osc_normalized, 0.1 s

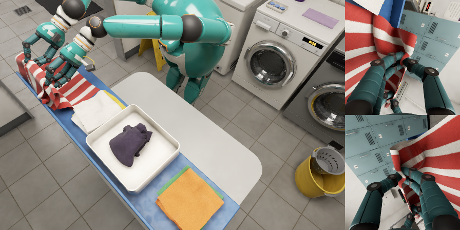R 763 -71 1282, 90 1 -43, -42 25 -87, 0, tips 0 -7 145, 12 3 146, -12 4 147. L 764 65 1280, 90 0 -43, 41 25 88, 0, tips 0 7 144, 12 -4 147, -12 -1 145. Base. Camera 841 660 1809, -41 -37 -83, -69 72 2

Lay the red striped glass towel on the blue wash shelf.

[-0.033, 0.000, -0.028, -0.004, 0.029, 0.001, 1.00, 0.000, 0.000, 0.000, 0.000, 0.000, 0.000, 0.000, 0.000, 0.000, -0.033, -0.001, -0.020, 0.007, 0.017, -0.001, 1.00, 0.000, 0.000, 0.000, 0.000, 0.000, 0.000, 0.000, 0.000, 0.000, 0.000, 0.000, 0.000]
